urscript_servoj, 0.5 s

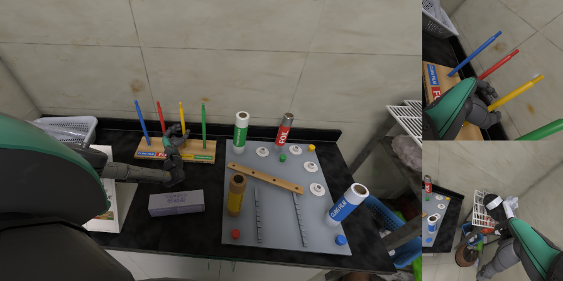R joints 2 105 12 110 94 -64 25, 452 -389 1299, 0 0 -100, 100 0 0, 72, tips 15 -12 123, 15 105 124, 6 43 77, -10 40 70, -22 38 63. L joints 33 43 -82 54 -47 -67 -124, 543 468 926, 100 0 1, 0 -100 3, 30, tips 15 -24 125, 24 -69 126, 6 -69 126, -10 -41 66, -21 -39 59. Torso joints 435. Base. Head 31 45. Camera 71 42 1497, 60 37 -71, 52 -85 0
servoj([0.0285, 1.8289, 0.2152, 1.9168, 1.6391, -1.1086, 0.4373]) # right
rq_move(65) # right
set_thumb([0.015, -0.012, 0.123]) # right
set_index([0.015, 0.105, 0.124]) # right
set_middle([0.006, 0.043, 0.077]) # right
set_ring([-0.010, 0.040, 0.070]) # right
set_little([-0.022, 0.038, 0.063]) # right
servoj([0.5786, 0.7470, -1.4299, 0.9498, -0.8280, -1.1725, -2.1606]) # left
rq_move(175) # left
set_thumb([0.015, -0.024, 0.125]) # left
set_index([0.024, -0.069, 0.126]) # left
set_middle([0.006, -0.069, 0.126]) # left
set_ring([-0.010, -0.041, 0.066]) # left
set_little([-0.021, -0.039, 0.059]) # left
set_torso([0.435])
set_base([0.000, 0.000, 0.0000])
set_head([0.5473, 0.7887])

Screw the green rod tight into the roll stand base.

servoj([0.0316, 1.8267, 0.2137, 1.9181, 1.6378, -1.1106, 0.4374]) # right
set_index([0.016, 0.106, 0.124]) # right
set_middle([0.006, 0.043, 0.074]) # right
set_ring([-0.010, 0.040, 0.066]) # right
set_little([-0.022, 0.039, 0.060]) # right
servoj([0.5210, 0.9350, -1.4151, 1.2656, -0.7996, -1.2796, -2.2344]) # left
rq_move(176) # left
set_ring([-0.010, -0.041, 0.067]) # left
set_little([-0.022, -0.039, 0.059]) # left
set_base([0.000, 0.000, -0.0002])
